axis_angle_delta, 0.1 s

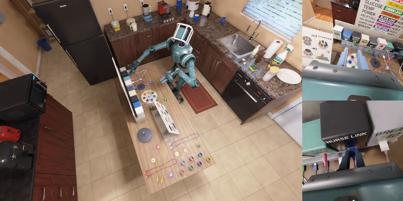R 767 -140 135, 64 -4 -77, -5 -100 1, 17. L 501 364 357, 91 -1 -42, -1 -100 1, 27. Base. Camera 941 1241 1508, -16 -51 -84, -91 42 -8

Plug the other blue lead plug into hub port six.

right position: 0.3 -0.1 0.1; rotation: 0.02 -0.98 0.20 1.6; gripper: 0.0
left position: 0.2 0.0 -0.1; rotation: -0.10 1.00 -0.02 0.2
base: 0.0 0.0 0.0
